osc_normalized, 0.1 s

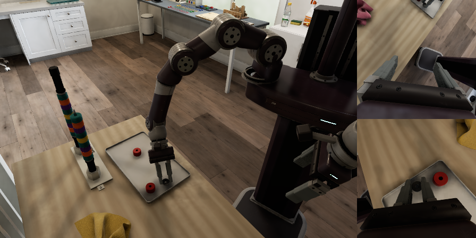R 436 -342 33, 39 52 -76, 79 -61 -1, 27. L 421 59 327, -5 -40 -92, -98 -16 12, 94. Base. Camera 873 60 763, -63 -49 -60, -61 79 0

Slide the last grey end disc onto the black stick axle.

[0.011, -0.024, 0.129, -0.002, 0.000, -0.030, 0.99, 0.000, 0.000, 0.000, 0.000, 0.000, 0.000, -1.00, 0.000, 0.000, 0.000]
